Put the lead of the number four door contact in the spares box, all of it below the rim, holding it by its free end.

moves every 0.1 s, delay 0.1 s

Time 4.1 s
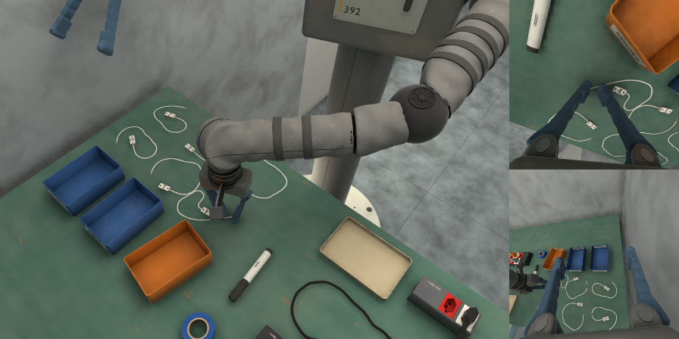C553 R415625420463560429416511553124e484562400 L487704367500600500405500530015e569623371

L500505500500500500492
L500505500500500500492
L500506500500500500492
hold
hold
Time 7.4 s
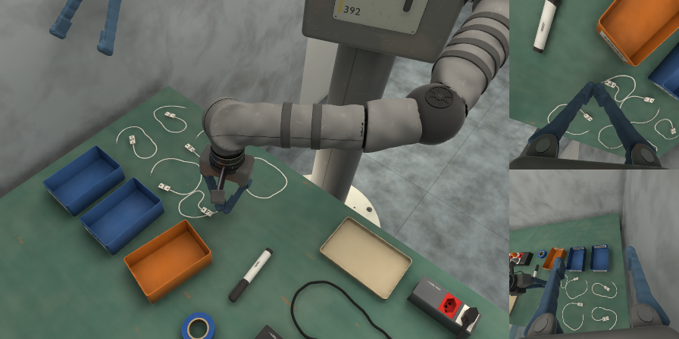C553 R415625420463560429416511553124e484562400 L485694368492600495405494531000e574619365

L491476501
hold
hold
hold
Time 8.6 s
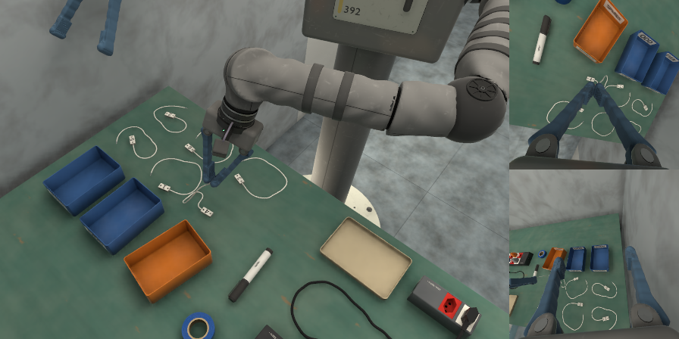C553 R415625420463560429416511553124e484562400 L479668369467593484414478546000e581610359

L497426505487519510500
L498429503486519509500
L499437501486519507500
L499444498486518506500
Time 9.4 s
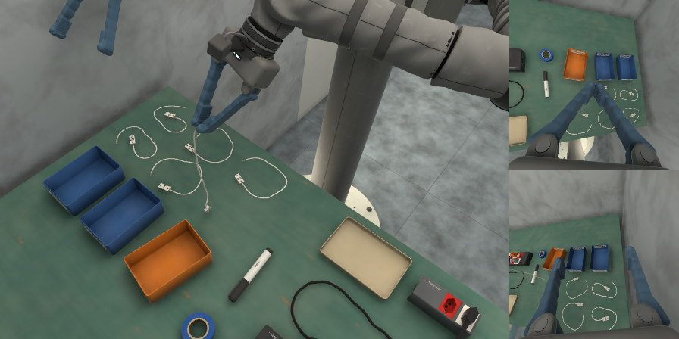C553 R415625420463560429416511553124e484562400 L478629368445580476443485581000e590589355

L475457454484517503500
L471467447485517501500
L469481445486516498500
L467490444486516497500
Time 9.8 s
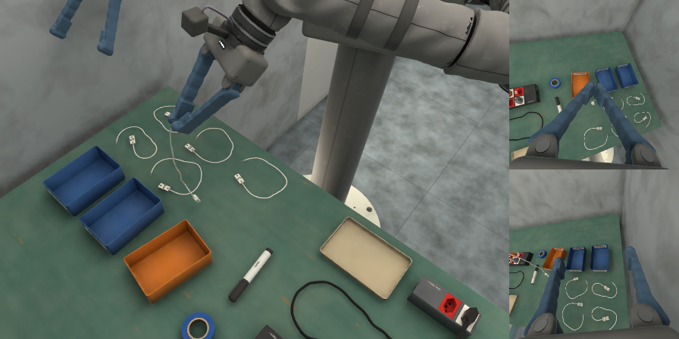C553 R415625420463560429416511553124e484562400 L471617357440575474457497590000e591583355

L467497444486515496500
L467499444486515496500
L468500446487515496500
L471500450487514496500
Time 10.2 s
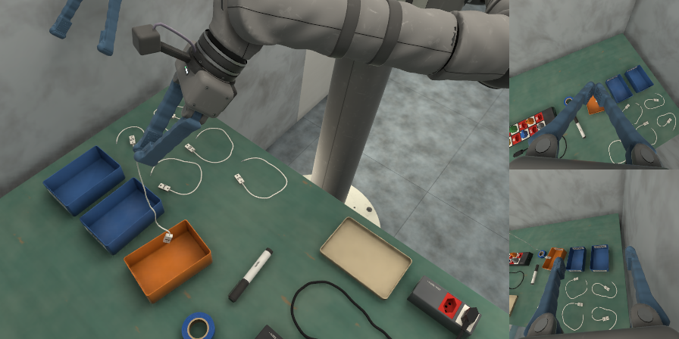C553 R415625420463560429416511553124e485562400 L460615337438574474475513596000e583582359

L477501460488513496500
L483501472489512496500
L490501484492509497500
hold
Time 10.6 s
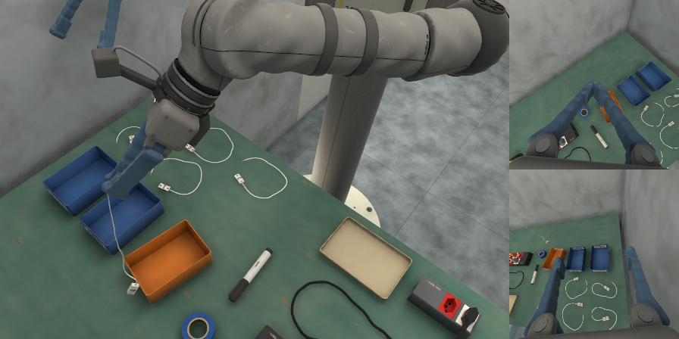C553 R415625420463560429416511553124e485562400 L454615326438574474489524596000e572583366

L498500497497502500500
hold
hold
hold
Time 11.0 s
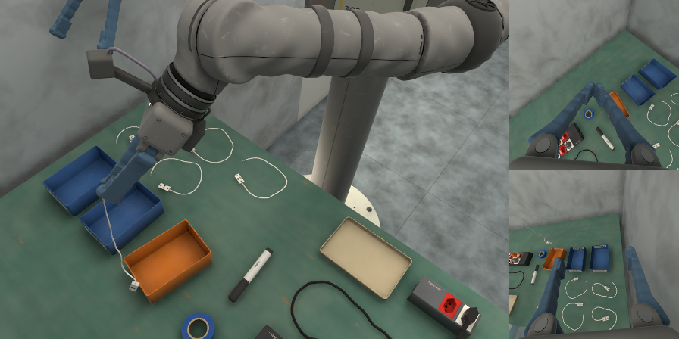C553 R415625420463560429416511553124e484562400 L453615324438574473494529596000e570583368

hold
hold
hold
hold
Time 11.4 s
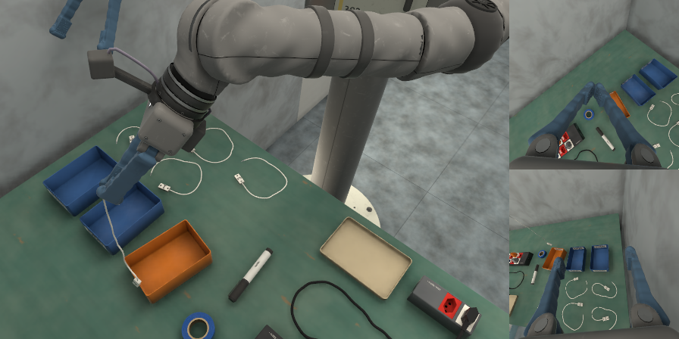C553 R415625420463560429416511553124e484562400 L453615324438574473493529595000e571583368

hold
hold
hold
hold
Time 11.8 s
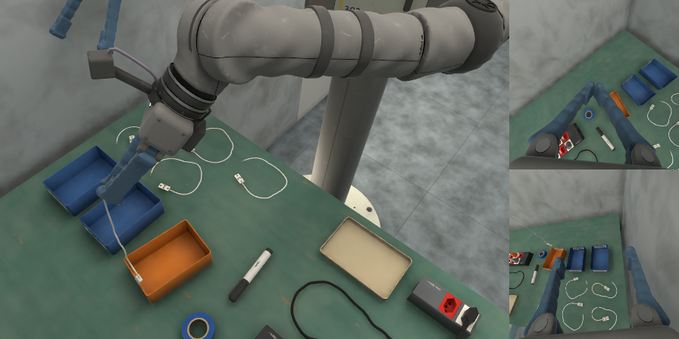C553 R415625420463560429416511553124e484562400 L453615324438574473493529595000e571583368

hold
hold
hold
hold
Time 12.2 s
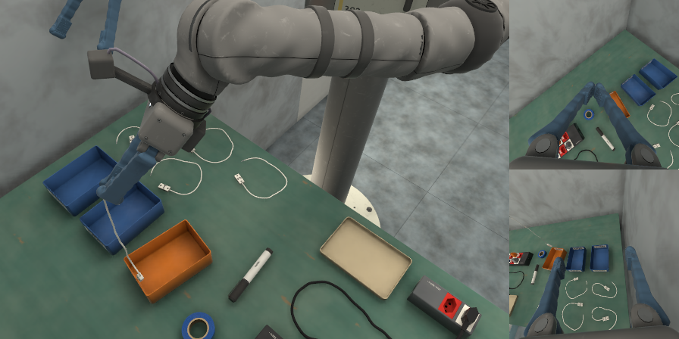C553 R415625420463560429416511553124e484562400 L453615324438574473493529595000e571583368

hold
hold
hold
hold
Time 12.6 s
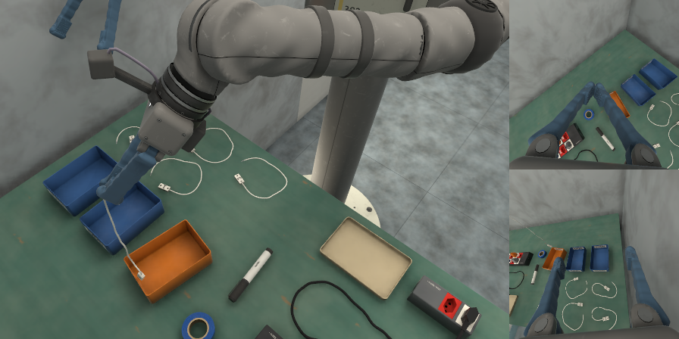C553 R415625420463560429416511553124e484562400 L453615324438574473493529595000e571583368

hold
hold
hold
hold
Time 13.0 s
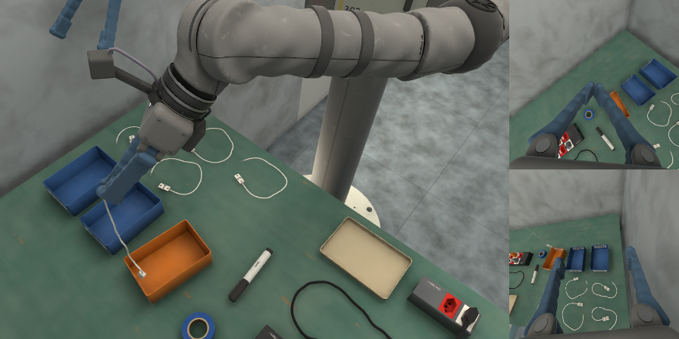C553 R415625420463560429416511553124e484562400 L453615324438574473493529595000e571583368

hold
hold
L500510500498502499500
L500521500496503498500
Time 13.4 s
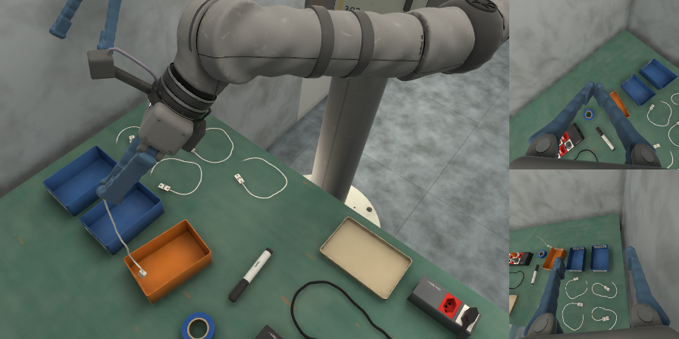C553 R415625420463560429416511553124e484562400 L453615324438574473493529595000e571583368

L500536500494506497500
L500544501492508497500
L501546506489510496500
L501542512487513495500
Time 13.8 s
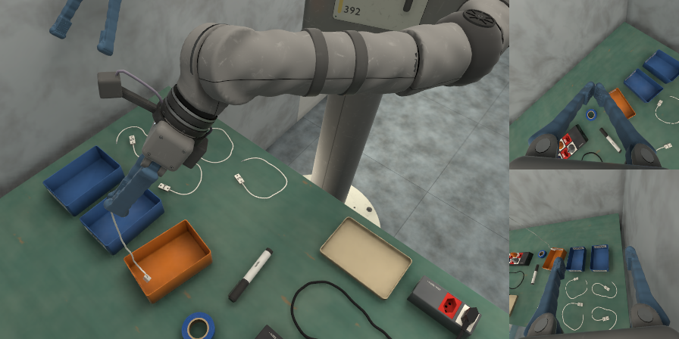C553 R415625420463560429416511553124e484562400 L452625324438574472500535594000e572588366

L503532524486515494500e512514489
L505522534485517493500
L508514543485518493500
L509509550485519493500
